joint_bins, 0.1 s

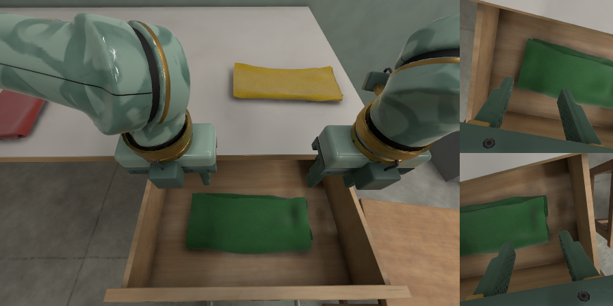R joints 138 47 -109 142 -109 90 -116, 399 -167 860, 12 2 -99, 1 -100 -2, 52. L joints 119 28 -89 133 127 -108 140, 402 70 861, 13 -2 -99, 0 -100 2, 53. Torso joints 145. Base. Head 0 54. Camera 234 0 1164, 58 0 -81, 0 -100 0

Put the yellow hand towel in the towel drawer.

130 132 127 123 127 128 120 122 128 128 130 123 126 127 123 123 128 128 128 128 128 128
